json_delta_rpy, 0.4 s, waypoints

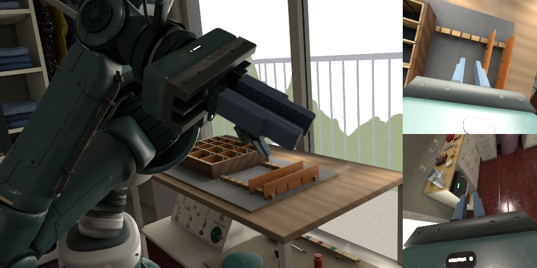R 124 -575 404, 59 -65 -48, -81 -53 -26, 15. L 485 280 109, 47 15 -87, 30 -95 0, 22. Base. Camera -31 -857 479, 25 94 -23, 95 -28 -11

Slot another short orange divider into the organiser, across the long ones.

{"right": {"position": {"x": 0.1, "y": -0.2, "z": -0.3}}, "left": {"position": {"x": 14.8, "y": -57.7, "z": -14.8}, "rotation": {"roll": 0.1, "pitch": 0.0, "yaw": 0.5}}, "base": {"forward": 0.0, "left": 0.2, "turn_left": 0.0}}
